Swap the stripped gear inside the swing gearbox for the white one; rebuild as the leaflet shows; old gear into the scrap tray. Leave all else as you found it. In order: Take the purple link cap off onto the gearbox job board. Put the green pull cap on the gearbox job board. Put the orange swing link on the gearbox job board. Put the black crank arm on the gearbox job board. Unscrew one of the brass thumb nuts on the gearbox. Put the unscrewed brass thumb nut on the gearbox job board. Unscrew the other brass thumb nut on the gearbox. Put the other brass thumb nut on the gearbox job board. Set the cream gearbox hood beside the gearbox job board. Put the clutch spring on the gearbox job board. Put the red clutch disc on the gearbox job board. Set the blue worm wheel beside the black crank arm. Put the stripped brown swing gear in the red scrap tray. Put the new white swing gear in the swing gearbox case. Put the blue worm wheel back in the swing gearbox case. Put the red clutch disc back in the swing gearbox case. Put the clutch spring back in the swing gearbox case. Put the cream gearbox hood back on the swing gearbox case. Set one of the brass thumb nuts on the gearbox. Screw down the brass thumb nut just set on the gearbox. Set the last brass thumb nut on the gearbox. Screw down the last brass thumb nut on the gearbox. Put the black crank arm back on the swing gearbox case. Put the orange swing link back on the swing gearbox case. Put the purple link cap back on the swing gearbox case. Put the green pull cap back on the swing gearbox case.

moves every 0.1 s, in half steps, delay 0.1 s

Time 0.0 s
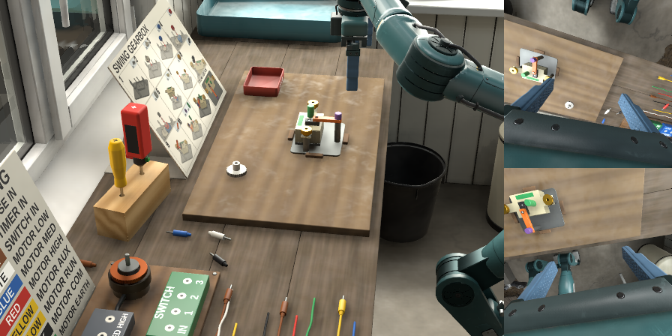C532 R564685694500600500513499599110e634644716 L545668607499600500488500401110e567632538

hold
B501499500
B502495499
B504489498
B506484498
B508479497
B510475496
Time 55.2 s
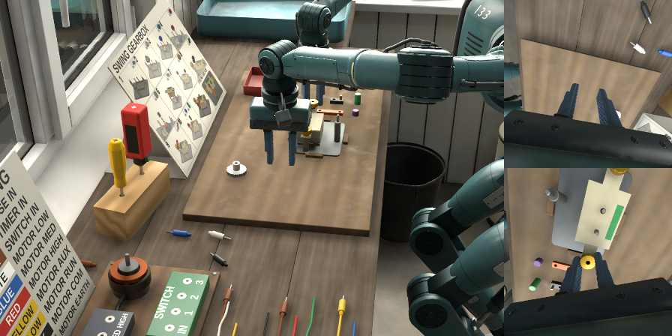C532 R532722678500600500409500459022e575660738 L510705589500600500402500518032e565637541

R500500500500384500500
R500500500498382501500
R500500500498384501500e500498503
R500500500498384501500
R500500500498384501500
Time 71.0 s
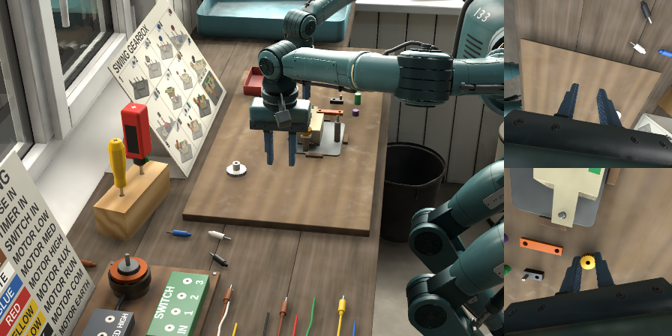C532 R525733695500600500404500472022e579664745 L510705589500600500402500518032e565638541

hold
hold
R500504500500500500513
hold
hold
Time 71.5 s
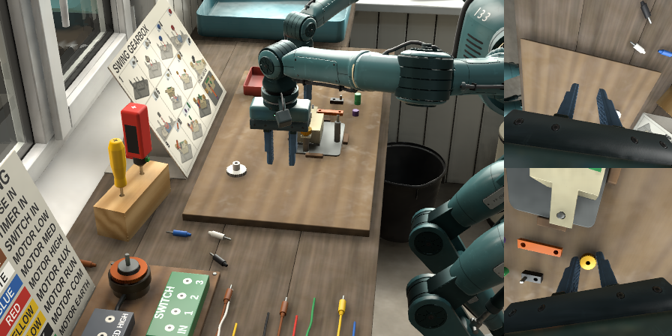C532 R525735695500600500404500472033e579665745 L510705589500600500402500518032e565638541

hold
R500496500
R500484500
R500466497500506500503
R501450489500538500500
R501442479500572500500
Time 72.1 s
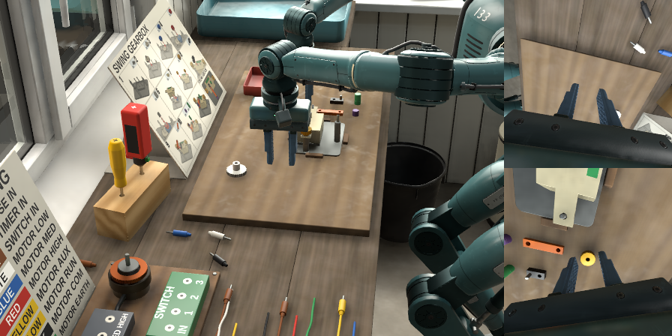C532 R525730694500600500403500476038e579664745 L510705589500600500402500518032e565638541

R501446460500590500500
R503456443500596500500e478478467
R503470431500598497500e475480456
R502480426499600498500e474486452
R502490426499600498500e475492448
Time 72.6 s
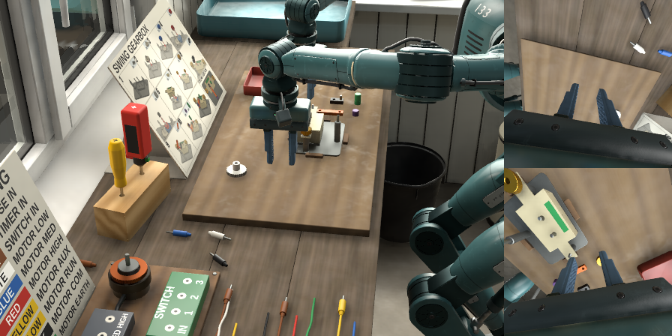C532 R525718681500600500417500556038e575658739 L510705589500600500402500518032e565636541

R502492423500600500500 Le502506499
R502496423500600500500
R502496423500600500500
R502502423499600498500
R502498423500598500500
